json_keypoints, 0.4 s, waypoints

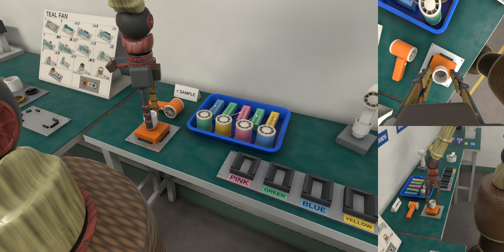R 469 109 74, 1 1 -100, -89 -46 -1, 50. Camera -23 -287 515, 69 37 -62, 44 -89 -4
{"arm": {"points": [467.8, 107.8, 193.9, 499.7, 125.5, 74.3, 437.4, 93.1, 73.5]}}

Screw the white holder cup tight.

{"arm": {"points": [468.7, 108.6, 193.8, 475.5, 144.2, 74.1, 462.2, 75.2, 73.5]}}
